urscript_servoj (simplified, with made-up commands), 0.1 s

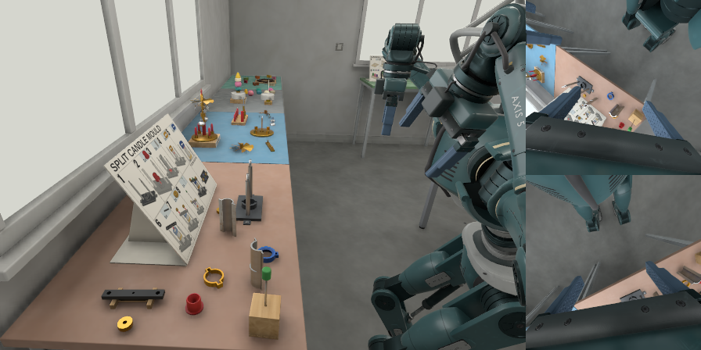R joints 131 13 -84 100 -48 97 -89, 288 16 328, 0 0 -100, 0 100 0, 110. L joints 107 81 -38 124 136 -111 95, 237 285 370, 31 -36 -88, -42 78 -47, 110. Torso joints 361. Base. Camera 325 870 558, 30 -85 -44, -94 -35 2
right: servoj([2.2832, 0.2323, -1.4650, 1.7447, -0.8358, 1.6867, -1.5462])
right: rq_move(0)
left: servoj([1.8590, 1.4204, -0.6597, 2.1674, 2.3677, -1.9404, 1.6523])
left: rq_move(0)
set_torso([0.361])
set_base([0.000, 0.000, 0.0000])

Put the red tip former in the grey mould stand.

left: servoj([1.9700, 1.3474, -0.8446, 2.1380, 2.3507, -1.9531, 1.3721])
